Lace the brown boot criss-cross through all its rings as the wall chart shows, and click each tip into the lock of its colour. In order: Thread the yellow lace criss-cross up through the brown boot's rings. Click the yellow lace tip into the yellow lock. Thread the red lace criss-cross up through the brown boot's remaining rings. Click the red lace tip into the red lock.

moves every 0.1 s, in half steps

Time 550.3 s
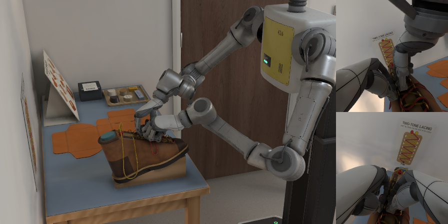C525 R476692605507593464404496473000t518544623i520557624m507547578r489544568e521672712 L477691600451585519585542531000t519456623i519442624m507452570r489455563e589685545

Rt501511495m500500497r500500497 Lt501495498i501504498m500500502r500500501
Rt501511495m500500497r500500497 Lt500501499i500500499m499499503r500501504
Rt501511495m500500497r500500497 Lt499506499i499495499m499501507r500502507
Rt501511495m500500497r500501497 Lt499508500i499493500m500501504r500502507
Lt499507500m500500503
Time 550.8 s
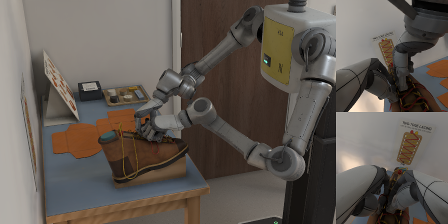C525 R476692605507593464404496473000t518544623i520557624m507547573r489544564e521672712 L477691600451585519585542531000t518460622i519438623m507453576r489457569e589685545

Rt501511495m500500497r500501497 Lm500500502r500500502
hold
Rt501511495m500500497r500501498 Lt500502500m500500502
Lm500500502
Rt501511495m500501498r500501499 Lm500500502
R502500502504500500500 L506492498m500500502
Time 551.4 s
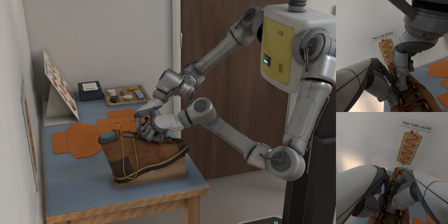C525 R476692605507593464404496473000t518544623i520557624m507548568r489546560e521672712 L477691600451585519585542531005t517465622i518435624m507453579r489457571e589685545

R500498508508500502500 L512480496
R498498516510502500500 L514474498504500502500t500499501e500492488
R495498524508502494500 L510476502508500502500t500499500
R495494522508500492500e480478507 L504484508512502504500
R496492512514496494500 L500492510512502504500
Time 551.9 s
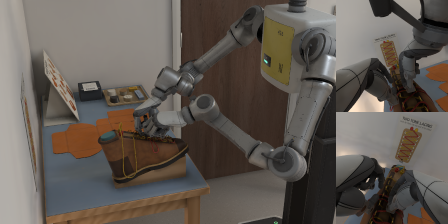C525 R475691609509595471404501474000t518544623i520557624m507548568r489546560e519669713 L479686600450583524585542532004t517464622i518435624m507453580r489457571e590685543

R498490504522496493500 L498496510512500504500
R498488500526496493500 L496496510514500504500
R498486500526496493500 L496498510514500504500
R498486502524496491500 L498498512514500506500
R496488504520498489500 L498496512512500506500
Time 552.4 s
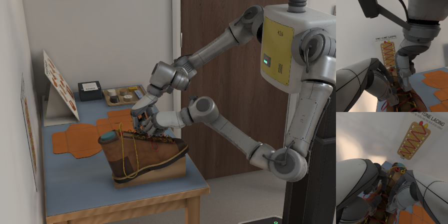C525 R474689611516598491405513471000t518544623i520557624m507548568r489546560e511660706 L478686603448578534584540537004t517464622i518435624m507453580r489457571e592687546

R496490506512500490500 L498496510510502504500
R496492506506502492500 L498498506508502502500
R500494504
L502498502
hold
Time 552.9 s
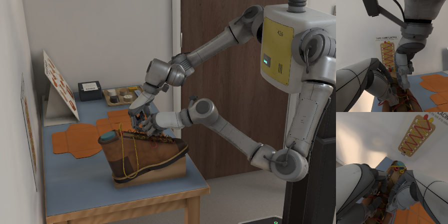C525 R473688612522597497406521473000t518544623i520557624m507548568r489546560e509657704 L477686605447575538583539539004t517464622i518435624m507453580r489457571e593688547

R502498500
L500502502
L496510506500498500500
L492516508
L492516510
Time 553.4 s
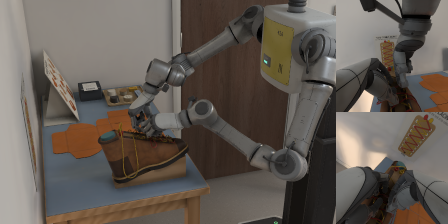C525 R473688612522598497406520473000t518544623i520557624m507548568r489546560e509657704 L476688606446575538583539540004t517464622i518435624m507453580r489457571e593689549

L494514506500498502500
L498506504
hold
hold
Li500501500
Lt501496500i501505500
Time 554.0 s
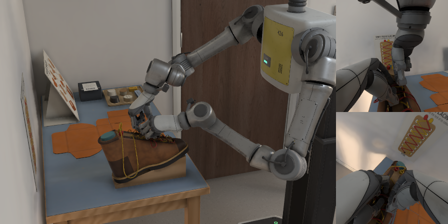C525 R473688612522598497406520473000t518544623i520557624m507548568r489546560e509657704 L475690606445575538582540540004t517464622i519435624m507453580r489457571e594690552

hold
Lt501496500i501505500
Lt501496500i500505500
Lt501496500i500505500
Lt501496500i500500499
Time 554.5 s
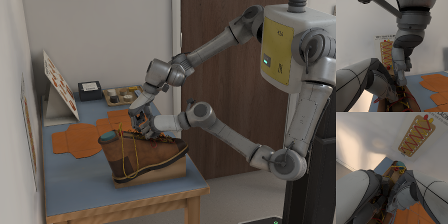C525 R473688612522598497406520473000t518544623i520557624m507548568r489546560e509657704 L475689606445575538582540540000t518458622i519441625m507453580r489457571e594690551

Lt500499500i500502499
Lt500496498i501506497m500500499r500500499
Lt500496498m500500497r500500497
Lt500496498m500500496
Rt501511495 Lr500500497
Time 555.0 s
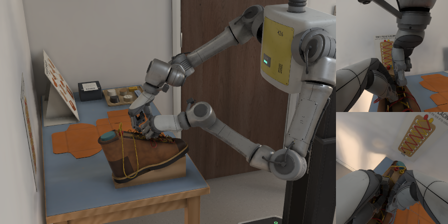C525 R473688612522598497406520473000t518544623i520557624m507548568r489546560e509657704 L475689606445575538582540540000t518457622i520443624m507453577r489457568e594690551

Rt500505498i500495497 Lt500496498m500500497r500499498
Rt500499500i500501500 Lr500499498
Lm500500498r500499498
Rt500499500 Lt501494498
Rt500499500i500501500 Li501505498m500500498r500499498
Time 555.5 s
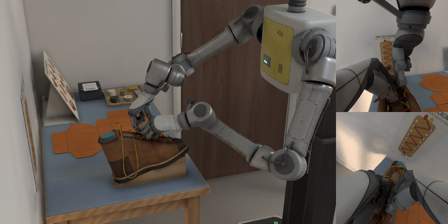C525 R473688612522598497406520473000t518543623i520558624m507548568r489546560e509657704 L475690606445575538582540540000t518458622i520443623m507453574r489456565e594690552

Rt500498500i500503500m500500502r500499502 Lt501493497m500500497r500499498
Rt499495499i499505499m500499506r500499505 Lt500496498i500503498m500500497r500499497
Rt499494499i498507499m500498508r500499507 Lt500496498
Rm500499508r500499506 Lt500496498
Rm500500503r500499505
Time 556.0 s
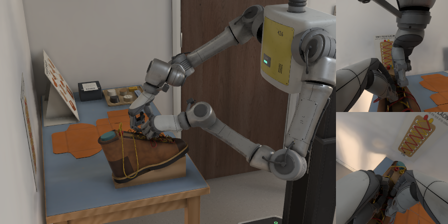C525 R473688611522598497406520473003t517536622i519564623m507546577r489544568e509657704 L475690606445575538582540540000t518457622i519443623m507453571r489454562e594690552

Rm500500502r500499504
Ri500502501m500500502
hold
Rm500500502
R498492502498500500500i499502501m500501502
R494480504496500502500
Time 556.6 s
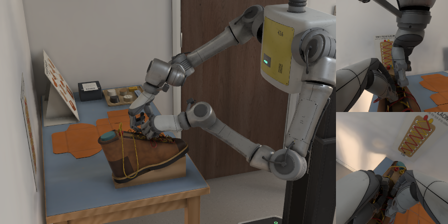C525 R473687611522598496406520473004t517536622i519565624m507547579r489544571e509657704 L475690606445575538582540540000t518457622i519443623m507453571r489454562e594690552

R492478508490500506500 L500498500498502498500
R492490512482502508500i500499500 L496498500492502494500
R490502514474502513500 L492496498486502490500e463474479
R490506516470502515500 L488496498480504487500
R490506516472502515500 L486496496478504487500t500495498
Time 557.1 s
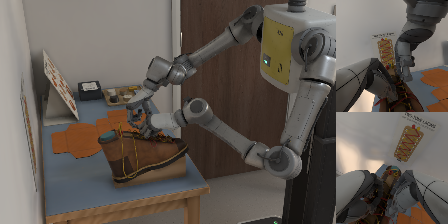C525 R469685614513597480404507472004t517536622i518566624m507547580r489544571e513662713 L473690606451581532586538535000t518457622i519443623m507453571r489454562e587686548

R492506512474502513500 L486498496478504487500t500496498i500503499
R494504510480502509500 L490498496482504488500t500496498
R496502508486500506500 L494496498488504490500t500496498
R500500504490500504500 L498496500494502494500t500496498
Lt500496499i501504498
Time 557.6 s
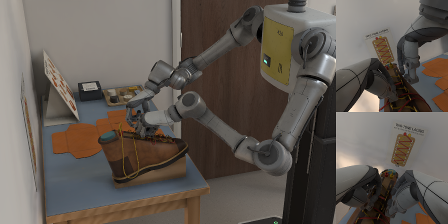C525 R467686615505593465404495472004t517536622i518566624m507547580r489544571e519668720 L471690604460589521590534527000t518457622i519443624m507453571r489454562e579680546

hold
hold
hold
L500498504500500502500
R502500500 L498498508502498504500
